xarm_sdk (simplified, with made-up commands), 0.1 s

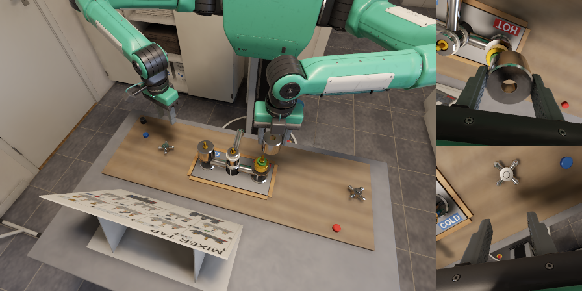R 526 -243 152, 1 0 -100, -33 -94 0, 44. L 565 104 197, 0 0 -100, -18 98 0, 53. Base. Camera 993 107 730, -56 -21 -80, -30 95 -4
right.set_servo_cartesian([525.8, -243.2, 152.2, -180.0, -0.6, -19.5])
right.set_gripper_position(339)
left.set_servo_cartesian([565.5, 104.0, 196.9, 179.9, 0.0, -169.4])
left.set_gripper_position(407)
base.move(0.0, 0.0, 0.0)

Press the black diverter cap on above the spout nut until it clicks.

right.set_servo_cartesian([508.2, -288.0, 135.0, -180.2, -0.5, -19.6])
left.set_servo_cartesian([578.9, 89.5, 193.1, 180.0, 0.2, -169.3])
left.set_gripper_position(330)
